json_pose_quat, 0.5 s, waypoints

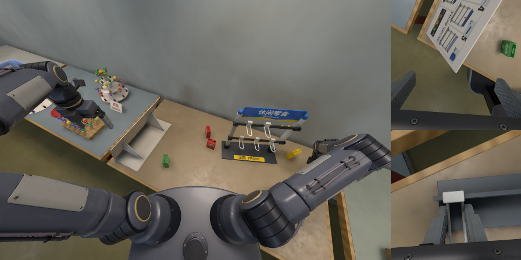R 289 -711 42, -28 -29 -91, -72 70 0, 23. L 371 410 402, 0 0 -100, 0 -100 0, 110. Base. Head 0 54. Camera 45 -1 829, 58 0 -81, 0 -100 0
{"right": {"position": [0.289, -0.711, 0.042], "rotation": [0.191, 0.381, -0.901, 0.081], "gripper": 0.023}, "left": {"position": [0.371, 0.410, 0.402], "rotation": [0.000, 1.000, 0.000, -0.001], "gripper": 0.110}, "base": [0.000, 0.000, 0.000], "head": [0.002, 0.950]}

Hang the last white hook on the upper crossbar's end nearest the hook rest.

{"right": {"position": [0.307, -0.643, 0.161], "rotation": [0.138, 0.593, -0.789, 0.076], "gripper": 0.017}, "left": {"rotation": [0.001, 1.000, 0.000, -0.001]}, "head": [0.003, 0.950]}
